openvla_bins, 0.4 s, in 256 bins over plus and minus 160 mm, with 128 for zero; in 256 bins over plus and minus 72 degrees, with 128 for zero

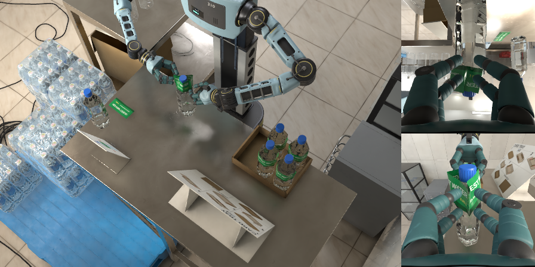R -119 -247 1966, 80 58 -17, -60 72 -35, 18, tips 18 -17 131, 19 17 131, -19 17 131, -19 -17 131. L -21 -179 1937, -60 -19 78, -64 69 -33, 16, tips 19 16 131, 19 -16 131, -19 -16 131, -19 16 131. Base. Camera 1840, -5 -47 -88

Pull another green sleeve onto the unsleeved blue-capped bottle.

120 125 134 132 124 130 36 128 129 128 128 128 128 128 127 128 128 129 128 114 123 134 129 133 137 36 128 128 128 128 128 128 128 128 128 128 128 128 128 128 128
